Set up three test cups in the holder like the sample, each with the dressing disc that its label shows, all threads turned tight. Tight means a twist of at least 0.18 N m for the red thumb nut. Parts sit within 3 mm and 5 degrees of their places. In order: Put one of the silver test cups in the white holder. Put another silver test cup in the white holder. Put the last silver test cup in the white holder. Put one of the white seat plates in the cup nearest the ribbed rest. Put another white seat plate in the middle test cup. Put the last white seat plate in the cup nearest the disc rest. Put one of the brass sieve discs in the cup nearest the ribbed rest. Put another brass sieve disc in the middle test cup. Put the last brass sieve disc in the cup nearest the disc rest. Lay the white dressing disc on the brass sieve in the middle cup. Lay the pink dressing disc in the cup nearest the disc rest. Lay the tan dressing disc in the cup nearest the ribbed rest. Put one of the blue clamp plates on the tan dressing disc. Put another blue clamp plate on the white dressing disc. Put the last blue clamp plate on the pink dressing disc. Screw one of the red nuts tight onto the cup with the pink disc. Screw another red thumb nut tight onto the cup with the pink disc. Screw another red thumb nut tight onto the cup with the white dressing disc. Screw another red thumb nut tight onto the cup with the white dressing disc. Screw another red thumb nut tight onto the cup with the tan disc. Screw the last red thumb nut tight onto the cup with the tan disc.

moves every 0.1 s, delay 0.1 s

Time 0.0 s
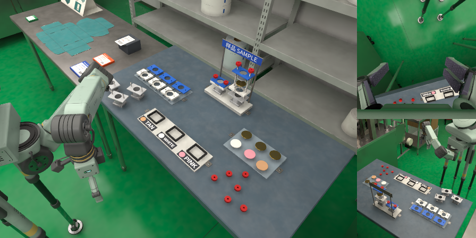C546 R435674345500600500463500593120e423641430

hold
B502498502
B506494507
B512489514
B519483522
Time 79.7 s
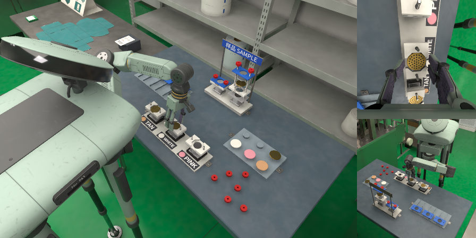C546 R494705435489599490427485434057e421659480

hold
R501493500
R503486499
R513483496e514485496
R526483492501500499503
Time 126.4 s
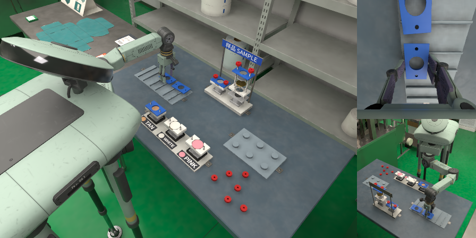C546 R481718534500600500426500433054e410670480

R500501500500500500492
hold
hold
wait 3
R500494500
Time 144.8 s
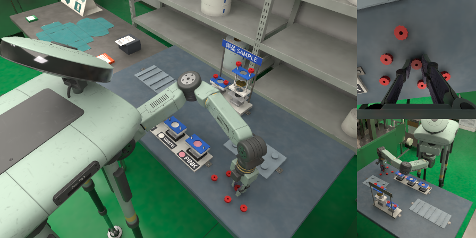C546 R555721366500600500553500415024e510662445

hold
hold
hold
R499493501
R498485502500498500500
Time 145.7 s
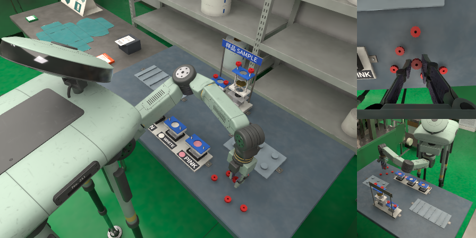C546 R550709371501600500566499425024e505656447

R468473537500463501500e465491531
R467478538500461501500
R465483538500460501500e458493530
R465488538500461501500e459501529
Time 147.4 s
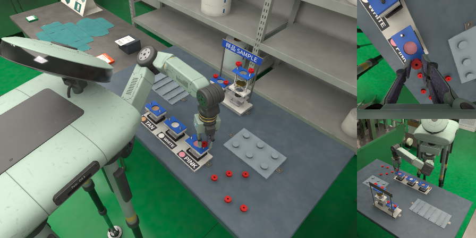C546 R523698401500600500597500524024e469651472

R500504500
R500504500
R500505500
R500505500
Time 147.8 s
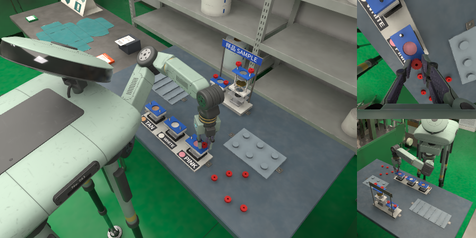C546 R523699401500600500597500524024e469651472

R500504500
R500502500
hold
hold
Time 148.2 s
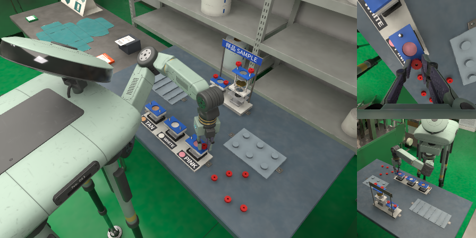C546 R523701401500600500597500524024e469652473

R500501501500522500500
R500501501500545500500e515527506
R501501500500555500500
R501501500500555500500e510516502
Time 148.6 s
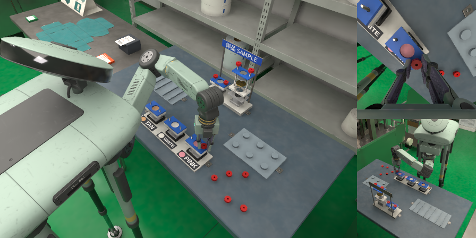C546 R523701401500600500600500492024e472657474

R500501500500556500500e504508501
R500501500500554499500e500503501
R501501500500554500500e498497500
R501501500500555500500e500500500
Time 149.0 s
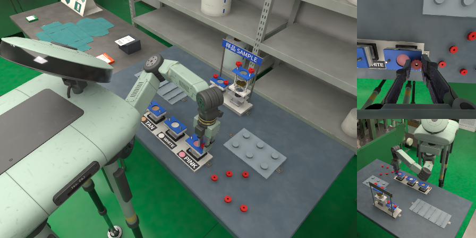C546 R523701401500600500564500423024e475662474

R501501500500555500500e500501501
R501501500500555500500e498497500
R501501500500555500500e501501500
R501501500500554500500e501503501
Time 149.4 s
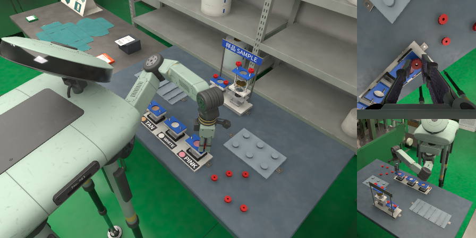C546 R523701401500600500487500401024e474661474

R501501500499555500500e500502501
R501501500499556500500e499501501
R501501500500555500500e499498500
R500501499500554500500e499498500
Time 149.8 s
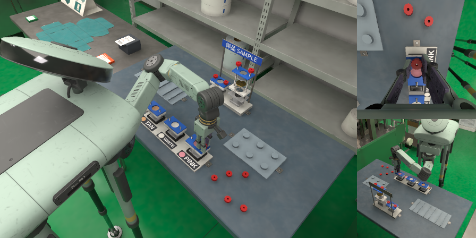C546 R523701401500600500419500441024e475662474

R500501500500555500500e502505501
R500501500500556500500e501503501
R500501500500555500500e498497500
R500501500500555500500e500500500
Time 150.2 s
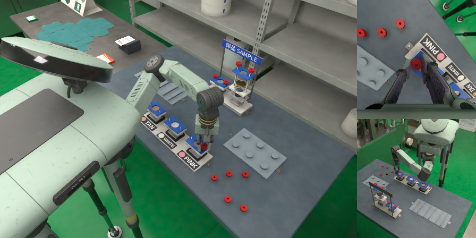C546 R523701401500600500402500518024e475662474

R500501500500554500500e500500500
R500501500500555500500e498496499
R500501500500555500500e500501500
R500501500500556500500e501502500
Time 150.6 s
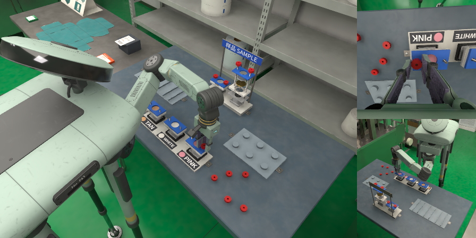C546 R523701401500600500444500583024e474661474

R500501500500556500500e502503500
R500501500500555500500e501502500
R500501500500555500500
R500501500500552500500e508514501
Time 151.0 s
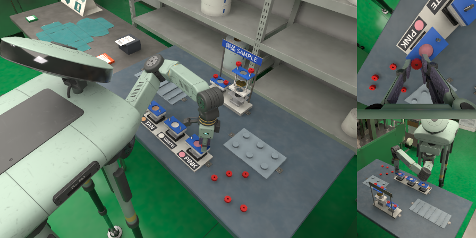C546 R523701401500600500522500597024e475662474

R500501500500532500500
R500501500500512500500
hold
hold
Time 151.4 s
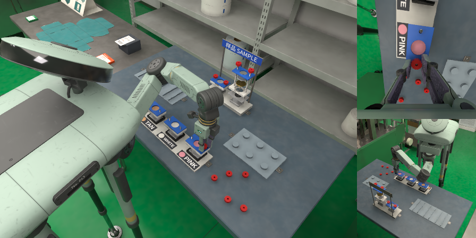C546 R523701401500600500566500575024e477666475

R500501500500477500510e491486500
R500501500500454500500
R500500500500444500500
R500499500500444500500
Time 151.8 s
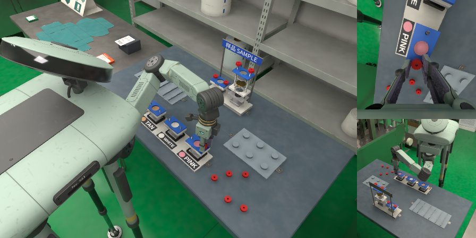C546 R523701401500600500539500592030e474661474

R500500500500444500500e489482497
R500500500500444500500e497495499
R500500500500444500500e500501501
R500500500500445500500e500501501
